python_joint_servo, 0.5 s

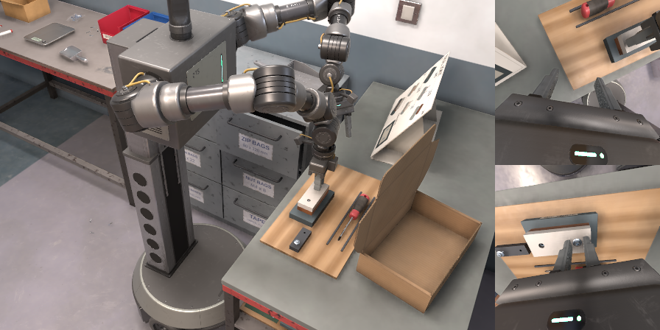R joints 110 -12 -131 88 -45 21 -172, 506 25 86, 1 0 -100, -5 100 0, 22. L joints 105 45 -111 127 -55 -14 -52, 495 206 145, 32 -28 -90, -66 -75 0, 68. Torso joints 776. Base. Camera 813 -1037 1114, -35 66 -66, 88 47 0
right.servo_j([1.918, -0.206, -2.284, 1.527, -0.794, 0.363, -3.003])
right.gripper.move(0.022)
left.servo_j([1.832, 0.779, -1.944, 2.219, -0.967, -0.242, -0.915])
left.gripper.move(0.068)
torso.move(0.776)
base.move(0.000, 0.000, 0.000)

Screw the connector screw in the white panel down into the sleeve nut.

right.servo_j([1.917, -0.205, -2.283, 1.523, -0.795, 0.368, -3.001])
right.gripper.move(0.008)
